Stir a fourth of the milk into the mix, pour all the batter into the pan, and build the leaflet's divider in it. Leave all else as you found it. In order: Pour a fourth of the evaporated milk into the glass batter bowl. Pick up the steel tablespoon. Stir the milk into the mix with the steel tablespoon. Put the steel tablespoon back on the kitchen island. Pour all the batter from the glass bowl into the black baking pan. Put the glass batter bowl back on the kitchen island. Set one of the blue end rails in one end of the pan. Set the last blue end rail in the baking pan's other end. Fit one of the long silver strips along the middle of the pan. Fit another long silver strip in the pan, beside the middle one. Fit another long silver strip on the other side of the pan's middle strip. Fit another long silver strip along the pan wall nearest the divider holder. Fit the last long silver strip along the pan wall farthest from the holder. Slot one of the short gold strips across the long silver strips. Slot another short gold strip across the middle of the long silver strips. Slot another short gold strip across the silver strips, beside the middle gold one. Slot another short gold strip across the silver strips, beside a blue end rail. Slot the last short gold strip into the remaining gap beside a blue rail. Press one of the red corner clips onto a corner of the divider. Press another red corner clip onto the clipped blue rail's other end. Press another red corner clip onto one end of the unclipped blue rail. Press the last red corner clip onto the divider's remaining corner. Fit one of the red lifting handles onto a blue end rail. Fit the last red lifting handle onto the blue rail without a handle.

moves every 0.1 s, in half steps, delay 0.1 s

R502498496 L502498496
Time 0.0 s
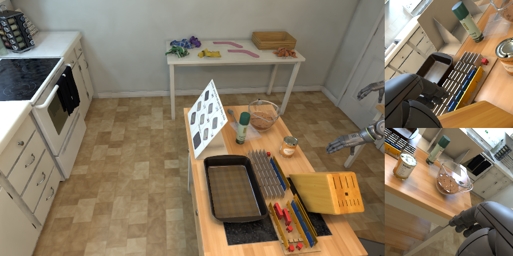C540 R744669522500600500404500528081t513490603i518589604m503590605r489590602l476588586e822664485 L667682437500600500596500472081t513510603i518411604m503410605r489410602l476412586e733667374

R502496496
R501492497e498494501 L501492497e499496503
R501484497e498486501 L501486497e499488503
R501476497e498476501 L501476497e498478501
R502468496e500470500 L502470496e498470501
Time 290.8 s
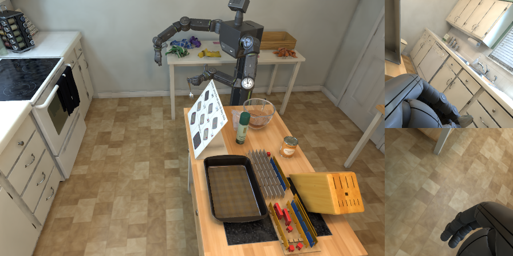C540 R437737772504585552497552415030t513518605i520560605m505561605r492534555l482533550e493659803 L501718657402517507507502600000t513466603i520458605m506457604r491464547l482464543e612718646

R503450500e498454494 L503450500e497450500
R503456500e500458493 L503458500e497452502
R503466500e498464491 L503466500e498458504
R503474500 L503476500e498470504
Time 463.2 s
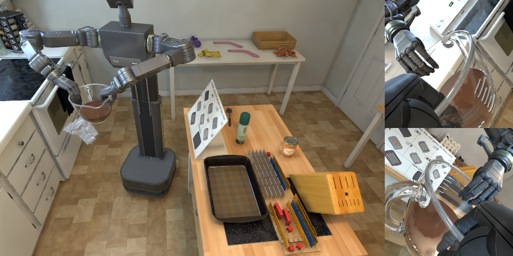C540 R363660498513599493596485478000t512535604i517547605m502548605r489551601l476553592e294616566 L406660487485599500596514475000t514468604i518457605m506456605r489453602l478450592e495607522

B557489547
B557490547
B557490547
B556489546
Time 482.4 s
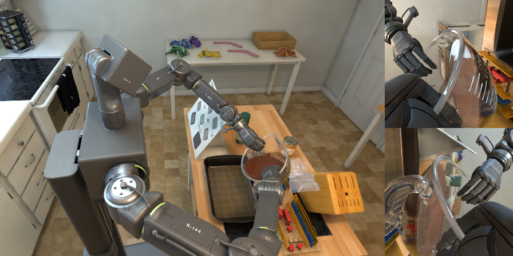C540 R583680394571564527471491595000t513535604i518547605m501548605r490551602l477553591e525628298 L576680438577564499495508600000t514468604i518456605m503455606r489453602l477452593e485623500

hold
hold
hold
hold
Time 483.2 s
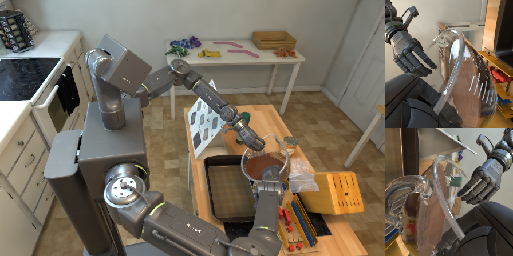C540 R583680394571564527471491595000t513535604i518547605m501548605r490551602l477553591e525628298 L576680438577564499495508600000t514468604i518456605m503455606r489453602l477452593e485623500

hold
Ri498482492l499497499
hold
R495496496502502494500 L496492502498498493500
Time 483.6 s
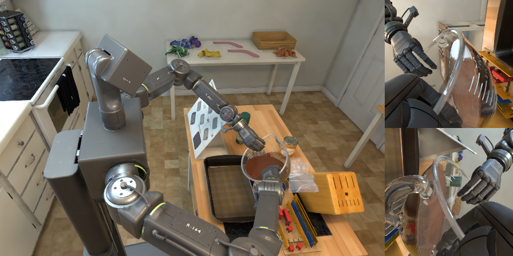C540 R583680394571564527471491595000t513535604i518547605m501548605r490551602l477553591e525628298 L576680438577564499495508600000t514468604i518456605m503455606r489453602l477452593e485623500

R497502498504502488500t501534478i496484492 L499498502499498489500
R500508497505500484500 L499504502501498483500
R500510497505500481500 L499506502500498480500
R496512495506500479500t498536477i492487494m503487493r500494497l500498500 L496508502502498478500
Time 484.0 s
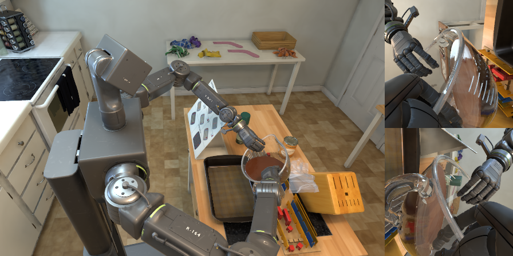C540 R584681394574561528471492595000t516534605i525546605m501547605r490550601l477552591e524633297 L576681438579561499495508600000t514468604i518456605m503455606r489453602l477452593e485625501

R491510495506502479500 L492508501502498478500t502466479m501512493r501504498
R486510495504502478500i493485493 L487508500502498478500
R485510493503502480500t498534478i496482492l501497499 L484506498502498478500
R482510494505500481500i499481491r501492496 L482506497502498478500
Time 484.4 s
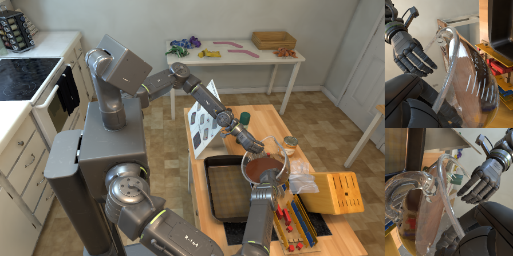C540 R584684394580552529470493595000t516536604i518547605m505548606r489551601l477553591e521644296 L576684438585552500496506600000t513468604i518456605m501455606r490453602l477453592e484628501

R482510494506500479500 L482508497500498480500
R482510494506500479500 L482508497500498480500
R482510494506502479500 L482508497502498478500
R482510494506502479500e463568502 L481508498500498477500
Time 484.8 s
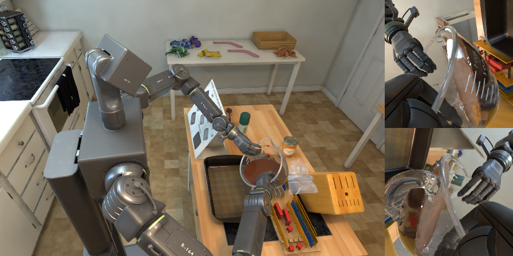C540 R582686394586542530469495595000t516536604i516547605m505548606r489551601l477552591e517654294 L575687438590543501497505600000t513468604i518457605m501455606r490453602l477453592e484630501

R482510494506502479500t497534478l502498499e461568505 L480508497500498477500
R479508494506500479500e461562505 L478506496500498477500t502465479m503513493r500503499l499506498
R478504493506500479500 L477500497503498477500
R476500494504500478500 L475496496503498477500
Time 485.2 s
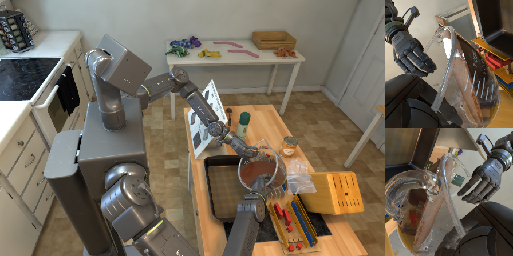C540 R580689393590532531469496595000t516536604i516547605m505548606r489551601l478552591e510664294 L572689437595532502497504600000t513468604i518457605m502455606r490453602l477453592e483634502

R475498493506502476500t496534478i501481491m499486492l500499500 L475496496502498478500m499511494l499507498
R475496493506502476500 L474496495500500477500
R475496493507502478500 L475494496500500477500e494518501
R476496494506500479500 L475494496503500477500e500514497
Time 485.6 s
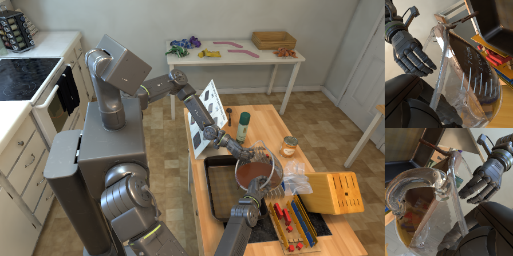C540 R577690393593521531469498595000t513536604i516547605m502549606r489550601l478552591e503673295 L569690437598521503497502600000t514468604i518457605m508456606r489454602l476454592e481637502

R476496494506500479500m503484491r501493497 L477494497503500477500l501507498
R482496494505502481500 L480496497502500481500
hold
Lm497512493l502507497
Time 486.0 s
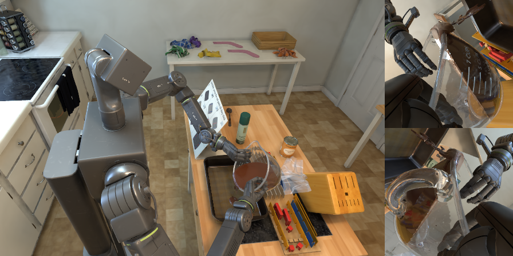C540 R573690392594510532468499595000t512536604i516547605m501549606r489550601l478552591e496679295 L566690436599510503497500600000t514468604i518457605m508456606r489454602l476455593e480639503

R495492496502500497500l499499500
hold
hold
hold
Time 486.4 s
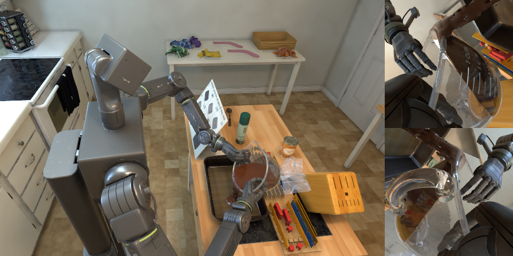C540 R573690392595508531469500595000t512536604i516547605m500549606r489550601l477552591e495680296 L565690436600508503497500600000t514468604i518457605m501456606r489454602l476455593e480640503

Rm504483490l498498500
hold
hold
hold
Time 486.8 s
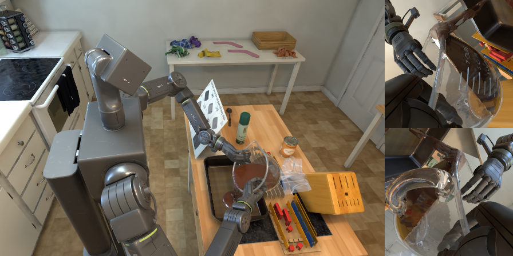C540 R573690392595508531469500595000t512536604i516547605m503549606r489550601l476551591e495680296 L565690436600509503497499600000t514468604i518457605m501456606r489454602l476455592e480640503

Rm501484491l499497500 Lt500465479l503507497
hold
hold
Rr501494497l499496499
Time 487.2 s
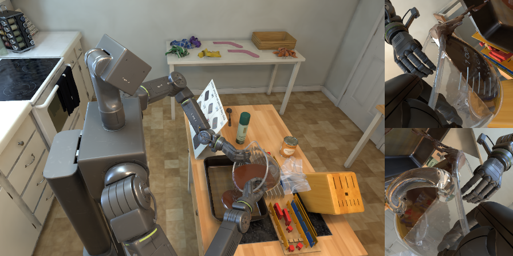C540 R573690392595507531469500595000t512536604i516547605m503549606r489550601l476551592e495680296 L565690436600509503497499600000t514468604i518457605m501456606r489454602l476455592e480640503

hold
hold
hold
hold
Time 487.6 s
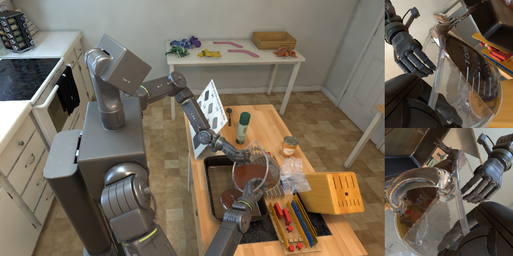C540 R573690392595507531469500595000t512536604i516547605m503548605r490550601l476551592e495680296 L565690436600509503497499600000t514468604i518457605m501456606r489454602l476455592e480640503

Lt499465479r500502500l504507497
hold
hold
Lm503513493r501504499
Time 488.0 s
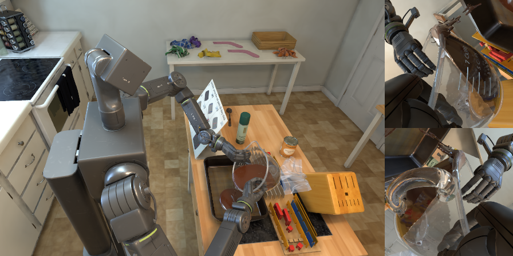C540 R573690392595507531469500595000t512536604i516547605m503548605r490550601l476550592e495680296 L565690436600509503497499600000t513468604i518457605m501456606r489454602l476455592e480640503

hold
hold
Ri500481490r500495498l500496499 Lm499512493l503506497
hold
